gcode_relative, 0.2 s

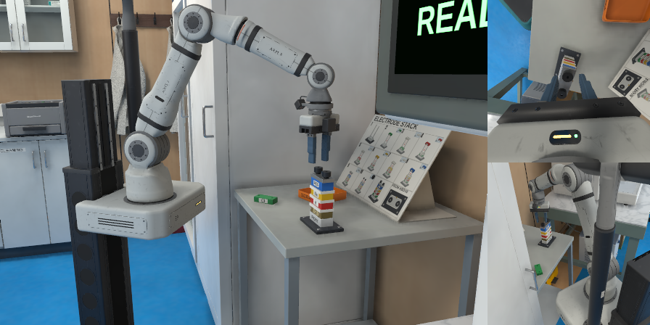R 583 47 190, -1 -1 -100, 56 83 -1, 40. Base. Camera 776 -1106 430, -33 92 -21, 94 34 -2

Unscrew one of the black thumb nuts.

G91 G1 X1.2 Y-2.8 Z-19.2
